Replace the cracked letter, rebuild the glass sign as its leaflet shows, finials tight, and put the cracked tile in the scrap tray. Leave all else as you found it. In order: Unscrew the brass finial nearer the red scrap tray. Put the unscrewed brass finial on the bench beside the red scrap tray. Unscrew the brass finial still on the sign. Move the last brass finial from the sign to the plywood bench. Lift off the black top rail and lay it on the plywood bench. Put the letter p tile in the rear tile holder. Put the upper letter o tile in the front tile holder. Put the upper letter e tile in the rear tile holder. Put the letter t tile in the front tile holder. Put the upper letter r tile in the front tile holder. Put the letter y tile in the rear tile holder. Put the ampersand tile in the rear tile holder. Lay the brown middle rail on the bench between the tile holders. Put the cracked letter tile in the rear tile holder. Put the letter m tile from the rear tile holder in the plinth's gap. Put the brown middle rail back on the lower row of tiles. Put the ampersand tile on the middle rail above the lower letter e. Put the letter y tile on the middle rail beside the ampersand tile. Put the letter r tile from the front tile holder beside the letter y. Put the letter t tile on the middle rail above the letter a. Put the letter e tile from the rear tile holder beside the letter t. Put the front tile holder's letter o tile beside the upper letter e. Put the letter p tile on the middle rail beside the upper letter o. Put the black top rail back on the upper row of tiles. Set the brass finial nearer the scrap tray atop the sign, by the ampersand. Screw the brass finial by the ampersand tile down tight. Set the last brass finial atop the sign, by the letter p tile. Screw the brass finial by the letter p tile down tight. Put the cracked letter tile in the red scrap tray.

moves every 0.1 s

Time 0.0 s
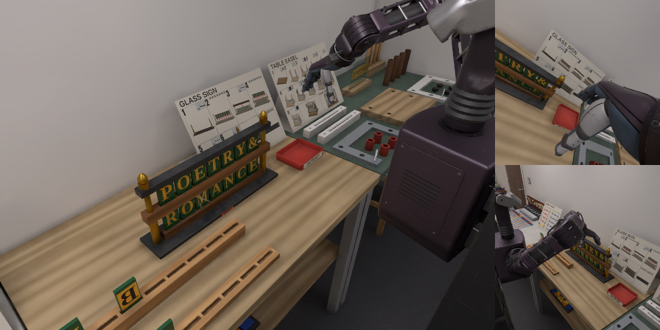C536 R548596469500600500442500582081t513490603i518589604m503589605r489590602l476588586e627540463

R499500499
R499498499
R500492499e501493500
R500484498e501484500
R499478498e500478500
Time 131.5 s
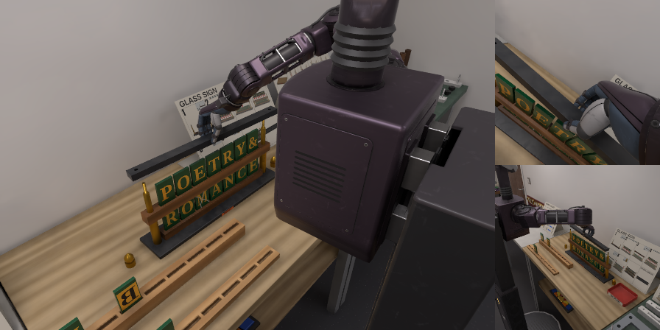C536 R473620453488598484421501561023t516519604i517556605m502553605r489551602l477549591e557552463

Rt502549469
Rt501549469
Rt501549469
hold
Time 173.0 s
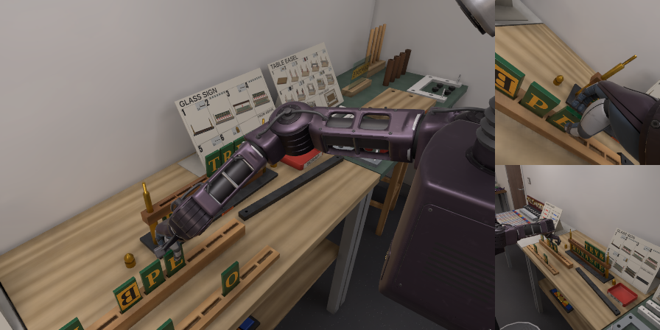C536 R454657385499600502431498572029t513519605i520560605m506560605r492535554l481534549e523585400

R501482499r500499501
R502472505
R505466514
R508466526500499500500
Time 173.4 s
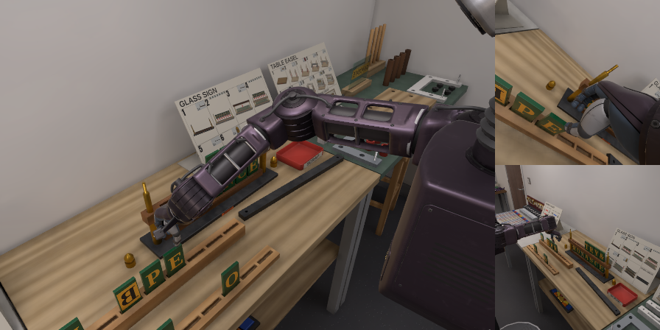C536 R455646389499600502431498572028t513519605i520559605m506560605r492534555l481534549e525579404

R512468538e520474529
R514471546500499500500
R515475549500499499500
R515478550499498499500
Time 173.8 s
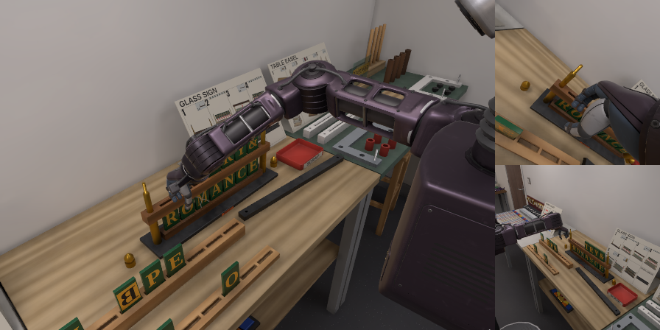C536 R460635408499600501430499571028t513519605i520559605m506560605r492534555l481534549e535570416

R515481551e530488525
R516483552500498500500e529489522
R516485552e529490519
R516488552500499500500
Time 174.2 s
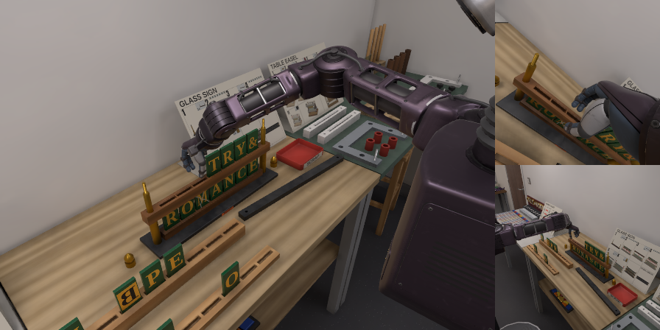C536 R467628430499600501428499569028t513519605i520559605m506560605r492534555l481534549e547565426

R515490553500499499500
R515494549500499499500
R513498542500499500500
R510502532
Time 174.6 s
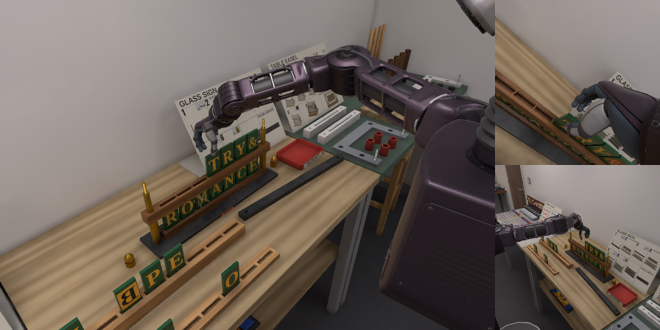C536 R472627450500600500427500568028t513519605i520559605m506560605r492534555l481534549e555566431

R506504521
R503504510
hold
R501500500
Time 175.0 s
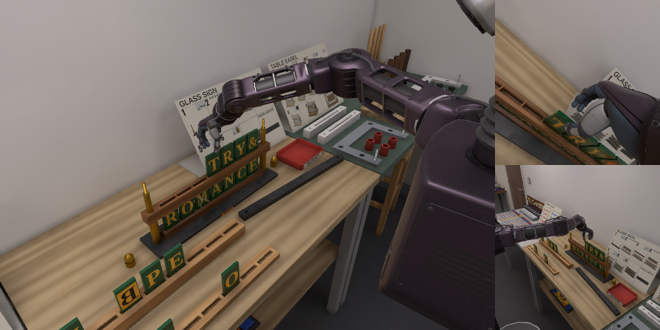C536 R473628454500600500427500568028t513519605i520559605m506560605r492534555l481534549e556568431

R501499499
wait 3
R500499498
R499499497
hold
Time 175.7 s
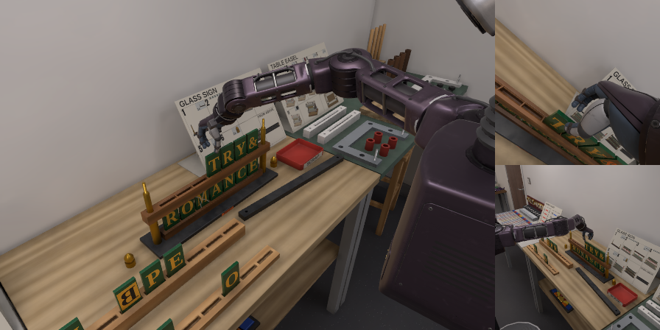C536 R473628454500600500427500568028t513519605i520559605m506560605r492534555l481534549e556568431

R500499498
hold
hold
R500504498500499500500t500506500i500495500m500496501l501499501
R500510498e498502499
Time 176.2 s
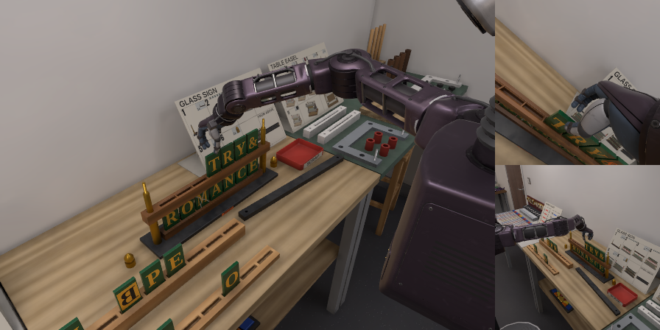C536 R473629454500600500426500568024t513521605i520557605m506558605r492534555l482533550e556568431

R501516498i500495500m500495500
R500516499t500505500i500495500m500494500
R500511499t500505500i500495500m500494500
Rt500505500i500495500m500495500
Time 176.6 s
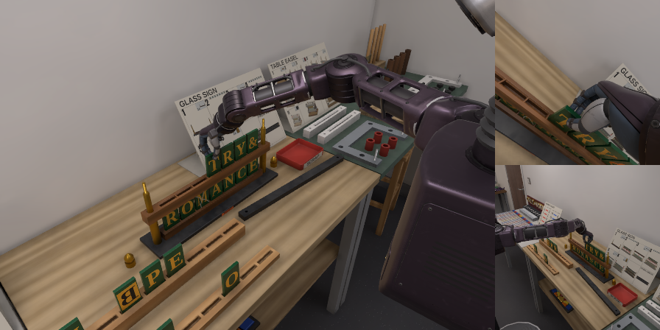C536 R473635454500600500426500568011t513527605i520551605m506551606r492534555l482533550e555571431

Rt500505500i500495500m500494500
R501499498t500505500i500495500m500494500
Rt500505500i500495500m500494500
Rt500504499i500498500m500498499
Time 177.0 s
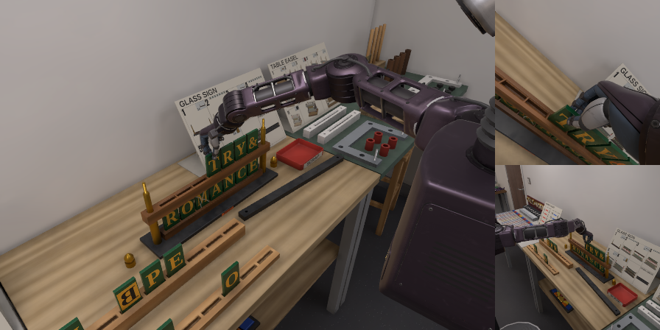C536 R473635454500600500426500568005t513529606i520547606m506547606r492534555l482533550e555571431

Rt501509497i499497499m499497498r500500499l500500499
Rt501513495i498496498m499496497r500500497l500500498
Rl501500498
Rt501513496i499493498m500493497l501500498
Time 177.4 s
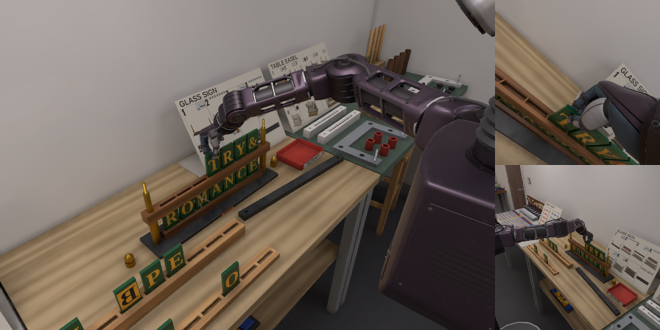C536 R473635454500600500426500568004t513531605i519548606m505548606r492534553l482533548e555571431

Rt501512496r500500498l501501498
R500495498i499493497r500500498
R500487498
R501481496r500500498l500500498
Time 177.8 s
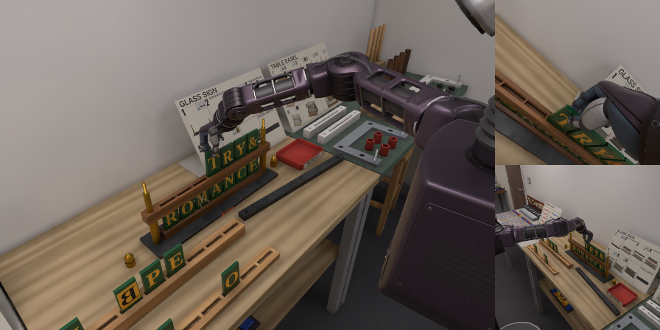C536 R473632454500600500426500568003t513531605i520547605m506547606r492534551l483534546e556570431

R503480491
R507486480
R513497464i499494498r500501498l500500498
R518508452e510495504
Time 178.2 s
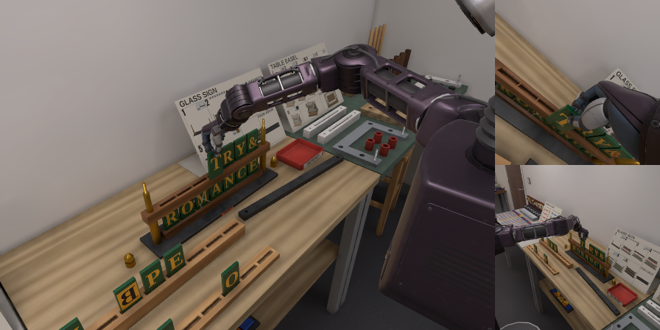C536 R477629444500600500426500568003t513531605i520547605m506547606r492534549l482534544e559566433

R520515446
R521520443
R521523444500499499500r500501499l500501500
R520525444e493514498
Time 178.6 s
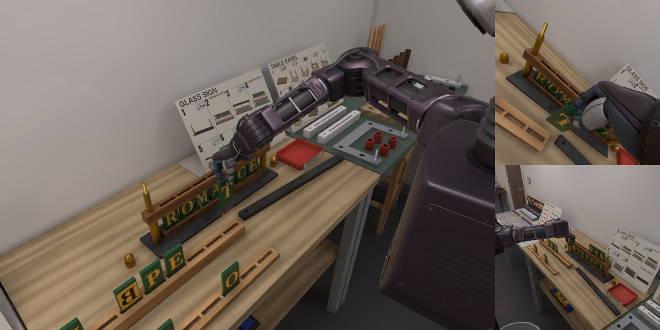C536 R486637422500600501426499567003t513531605i520547605m506547606r492535548l482534543e561568433

R520525444e487514496
R520526444
R520527445e477514489
R519526449e472507486
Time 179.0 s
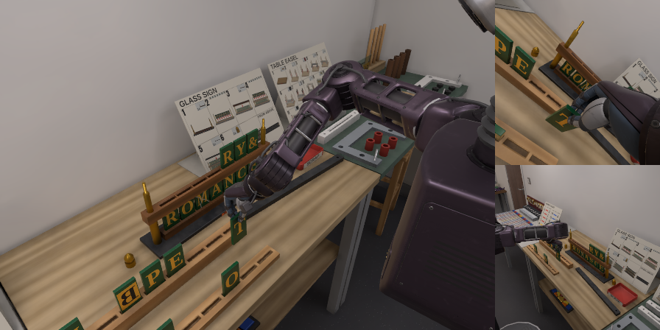C536 R494648400500600501426500567003t513531605i520547605m506547606r492535547l482535543e554575430

R516523455499499500500e468502481
R512519465e473501483
R509513476e477497484
R506508486500500499500e485497489
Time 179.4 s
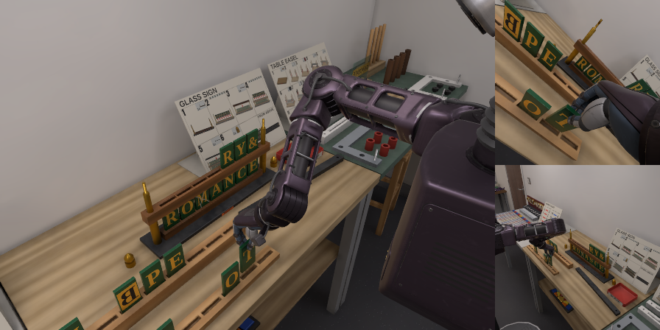C536 R499655388500600500425500567003t513531605i520547605m506547606r492535547l482535543e543575423

Re493496495
hold
hold
R500499498
R500500498
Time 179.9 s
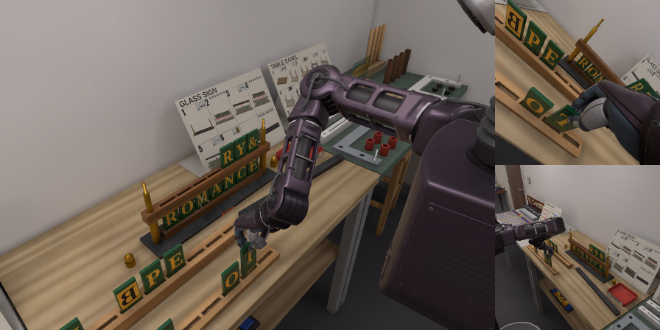C536 R499655387501600500425500567003t513531605i520547605m506547606r492535547l482535543e541574422

R500503498502501500500
R500506498503502500500e491503492
R500505498503502500500e491502492
Re495499496
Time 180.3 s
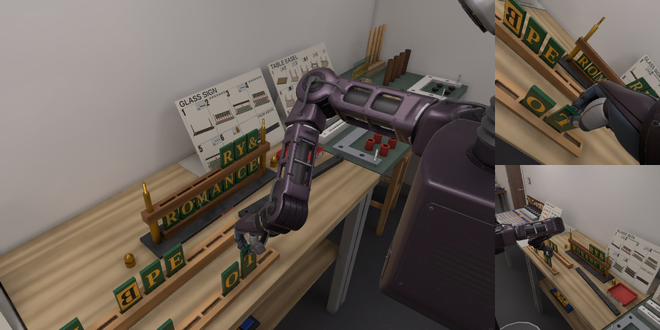C536 R499657387501600503427498568003t513531605i520547605m506547606r492535547l482535543e539575420

hold
Rt502513496r499501499
hold
hold
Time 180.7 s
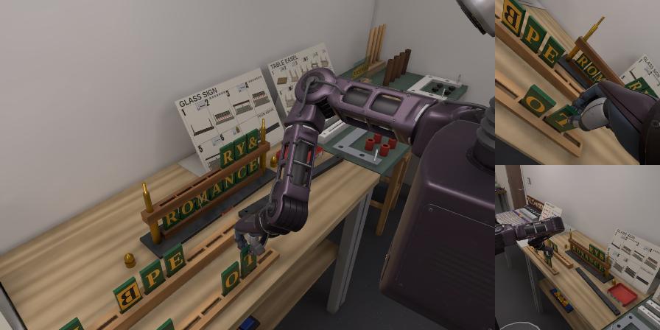C536 R499657387501600503427498568003t513531605i520547605m506547606r491536547l482535543e538575420

hold
R500500499
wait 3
R500500499
R500502499500499500500
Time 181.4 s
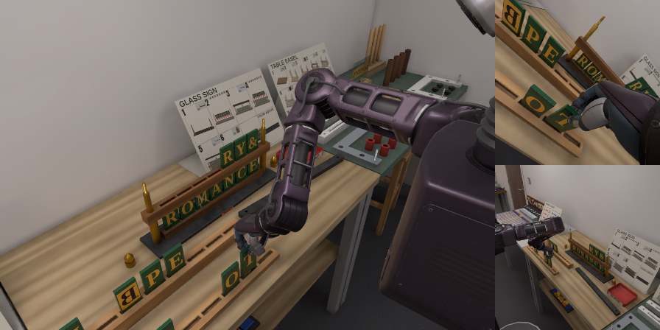C536 R499658387501600503427498568003t513531605i520547605m506547606r491536547l482535543e538575420

R500505499
R500508498
R500509498
R500509499
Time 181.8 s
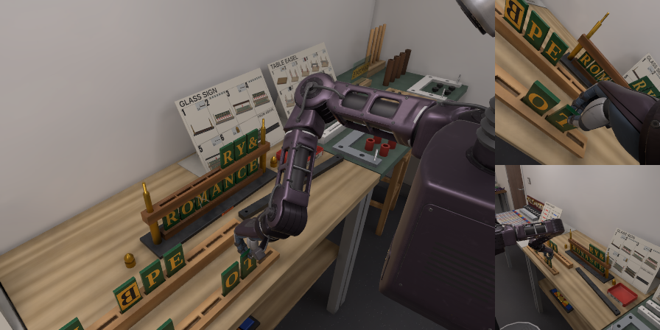C536 R499661387501600503426498567003t513531605i520547605m506547606r491536547l482535543e538577420

R500505499
hold
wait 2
Rt501510497i499495499m499494498
Rt500503499i500498499m500498499
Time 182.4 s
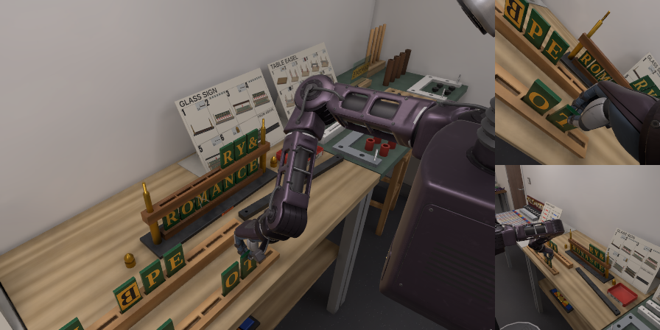C536 R499662387500600503426498568003t513531605i521547606m506547606r491536547l482535543e538578419

Rt500499500i500501500m500501500
Rt500497500i500504500m500503500
Rt500495500i500506500m500506500
Rt500487499i500513499m500514499r500499504l500500501
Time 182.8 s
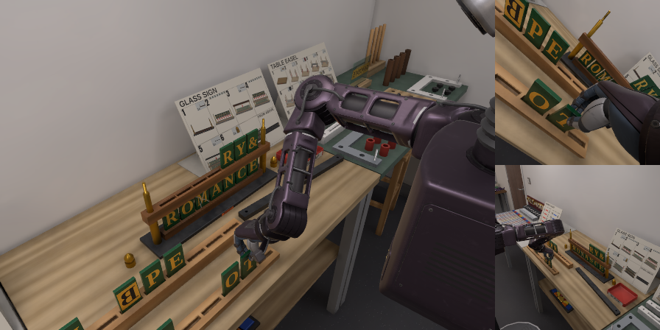C536 R499662387501600503426498568010t513528605i521550606m506550606r491536547l482535543e538579419

Rt500490499i499510499m500511499r500499503l500499505
Rt500494500i499506500m499506500r500498506l500499504
Rt500499500r500500503l500499502
Rr500501503l500500501
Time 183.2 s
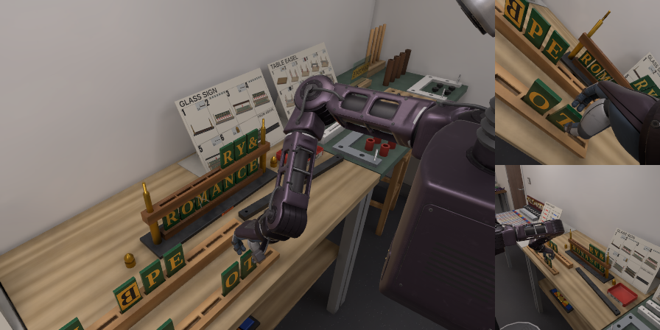C536 R499662387501600503426498568029t513518605i520560605m505560606r491534552l481534547e538579419

Rr500500502l501500501
hold
R500497499l501500501
R500487499r500500501l500500501
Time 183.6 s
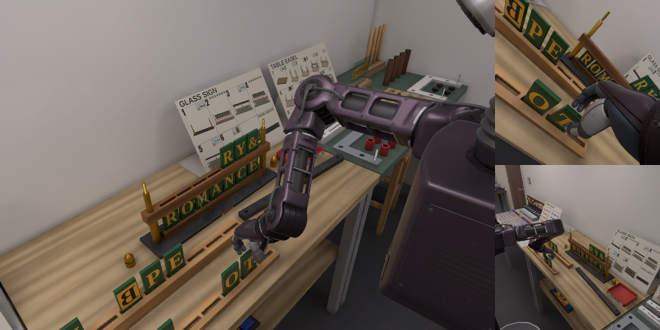C536 R499661387501600503426498568028t513519605i520560605m505560606r491534554l482533548e538578419

R500475502r500500501l500500501e504479505
R498467512l500500501
R495463524r500499501
R492464538e529463519
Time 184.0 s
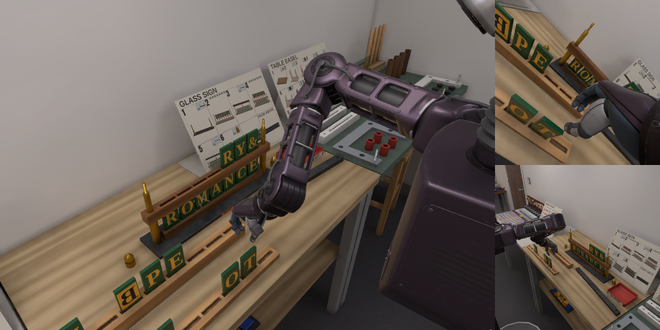C536 R497648394501600503426498567028t513519605i520560605m505560606r491534555l482533549e543568423

R490467547499500500500e533466517
R489471553e536476517
R489474554e540494519
R488476556500500501500e538502517
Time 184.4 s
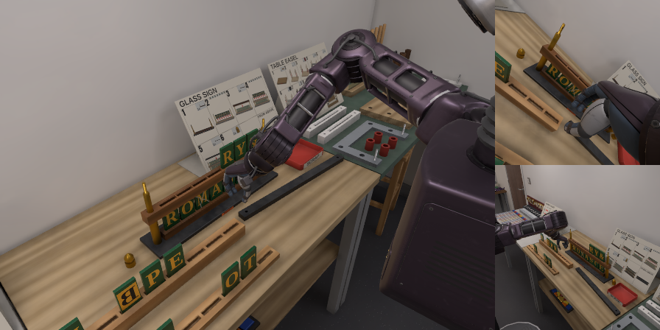C536 R493636416501600502426499568028t513519605i520560605m505560606r491534556l482533549e557559431

R489479557e529500511
R489481557499500500500
R488482557e515500505
R487485558e509507504
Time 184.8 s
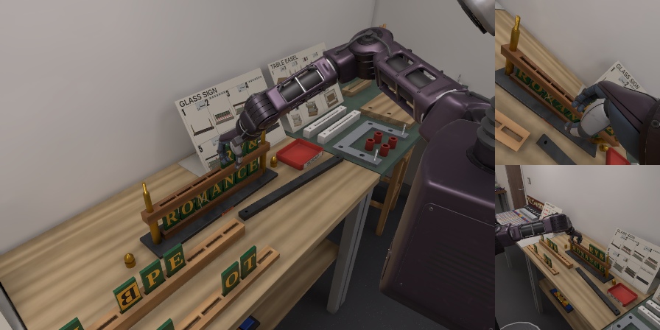C536 R488629440501600500426500568028t513519605i520560605m505560606r491534556l482533549e567558434

R489489557
R490493552500501501500
R491497545
R493502531
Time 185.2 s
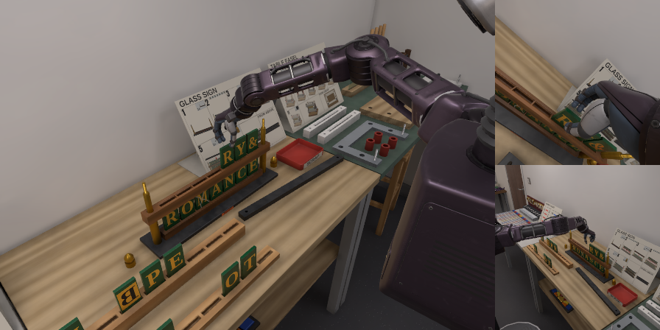C536 R484627461500600499427500568028t513519605i520560605m505560606r491534556l482533549e565562434

R496504519
R498504507
R499501501
hold
hold
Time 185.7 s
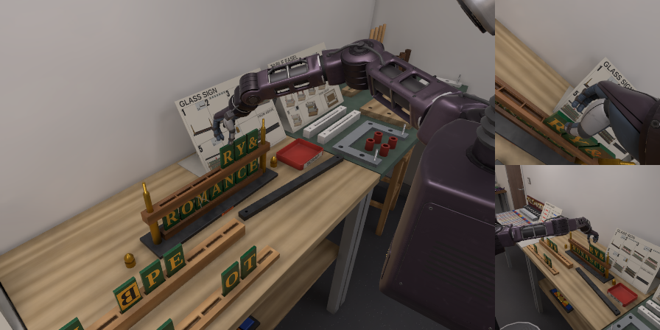C536 R483628464500600500427500568028t513519605i520560605m505560606r491534556l482533549e563564434

hold
hold
hold
R501499498
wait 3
R500505498t500506500i500495500m500494500l501499501
R500510498500500499500
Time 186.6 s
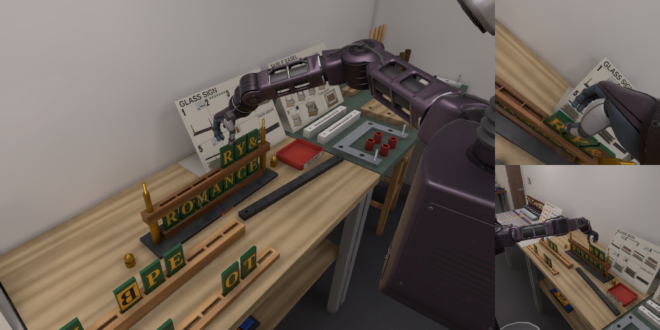C536 R483629464500600500427500568026t513520605i520559605m505559606r491534556l482533550e563564434

R501516498i500495500m500494500
R500517498t500505500i500495500m500494500
R500511498t500505500i500495500m500494500
Ri500495500m500494499
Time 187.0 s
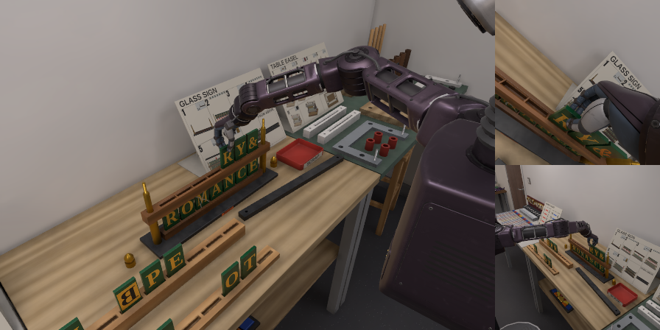C536 R483635464501600500427501568012t513527605i520552606m505550606r491533556l482532550e562568434

Rt500505500i500494500m500494499
Rt499505500i500494500m500494500
R501500499t499500500i500494500m500499500
Rt500503499i500497500m500498499
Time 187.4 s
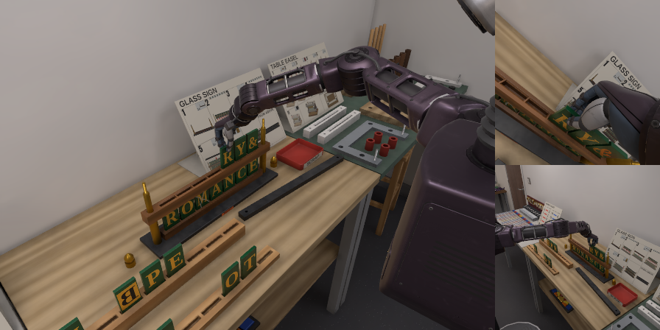C536 R483635464500600500427500568005t513528605i520546606m505546606r491533556l482532550e562568434

Rt501509497i499498498m500497497r500500499l500500499
Rt501514495i499496497m500495497r500500497l500500498
hold
Rt501512496i499495498l501500498
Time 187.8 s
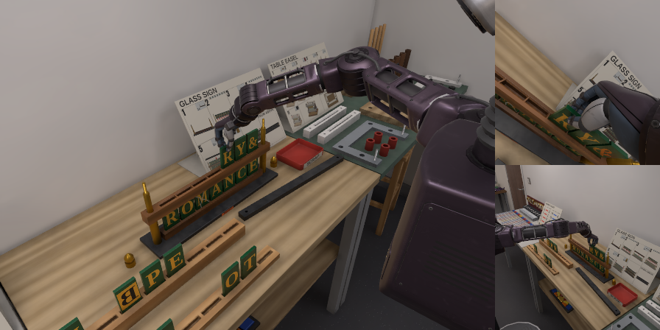C536 R483635464501600500427501568004t513530604i520547605m506546605r491533554l482533549e562568434

R500499498r500500498l501501498
R500494498i498494498r500500498e500493499
R500486498
R501480496r500500498l500500498
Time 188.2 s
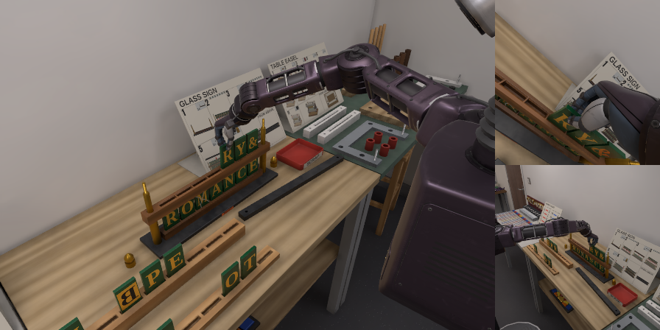C536 R483633464501600500427501568004t513530604i520547605m506546605r492533552l483533547e562566434

R503480491
R507487480
R513497465m499494498r500501498l500500498
R519508453
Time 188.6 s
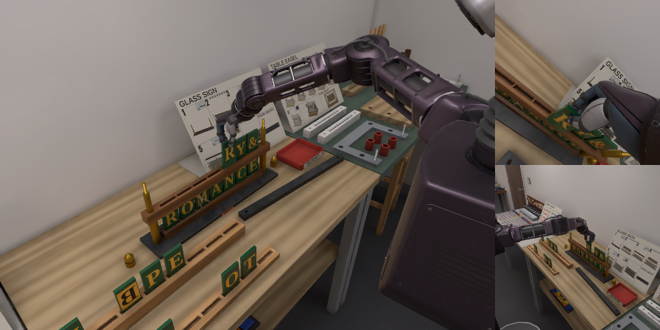C536 R486628457501600500427500568004t513530604i520547605m505546605r492533550l482533545e567562435

R521515446
R521520444r500501498l500501499e509504503
R521523444500499499500e504507502
R521525445e499512501
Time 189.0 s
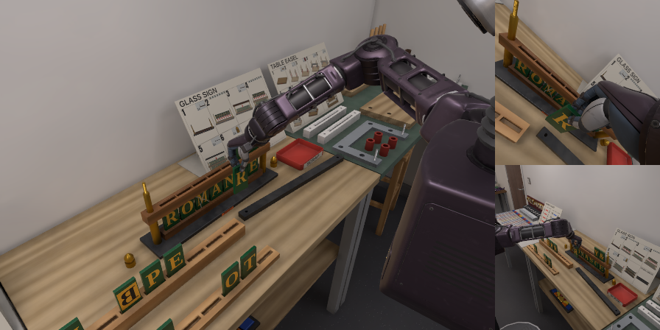C536 R495636435500600501427500568004t513530604i520547605m505546606r492535548l482534543e571563436

R521526445e494516500
R521526445e490519499
R521527446e486522498
R520526450e483524495
